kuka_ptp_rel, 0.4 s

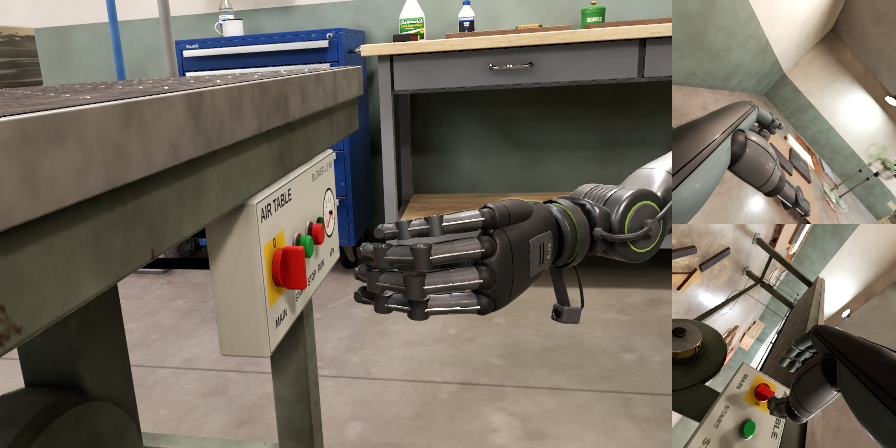R joints -16 53 88 -121 -16 85, 540 -742 670, 71 -71 0, 71 71 0, 54, tips 18 20 148, 25 92 149, 5 91 149, -15 92 145, -33 95 130. L joints -13 17 128 -45 -46 138, 538 452 759, 99 -8 -8, -9 -99 -8, 114, tips 18 13 147, 25 -124 148, 5 -124 149, -15 -125 145, -33 -123 122. Torso joints 531. Camera 855 -293 864, -50 -83 -25, -85 53 -6

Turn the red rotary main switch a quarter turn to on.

R: PTP_REL {A1 3.28, A2 0.63, A3 -4.37, A4 -8.39, A5 0.65, A6 9.23}
R: GRIP(45.5)
R: SET_thumb({thumb_x -0.1, thumb_y 4.0, thumb_z -0.1})
R: SET_index({index_x 0.0, index_y -4.9, index_z -0.5})
R: SET_middle({middle_x 0.0, middle_y -4.7, middle_z 0.0})
R: SET_ring({ring_x 0.0, ring_y -5.2, ring_z 0.0})
R: SET_little({little_x -0.1, little_y -5.4, little_z 0.0})
